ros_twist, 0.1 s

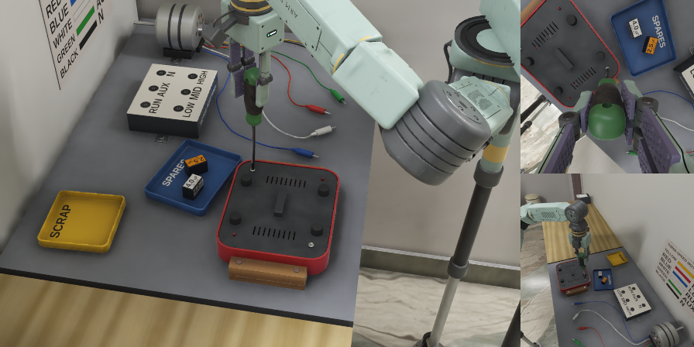R 595 -18 224, 0 -1 -100, 59 -81 0, 31. Base. Camera 659 885 886, -6 -73 -68, -100 8 0

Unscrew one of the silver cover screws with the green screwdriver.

twist: {linear: {x: 0.002, y: 0.006, z: 0.001}, angular: {x: 0.01, y: 0.00, z: -2.02}}
gripper: {position: 0.000}
cmd_vel: {linear: {x: 0.000, y: 0.000}, angular: {z: 0.00}}
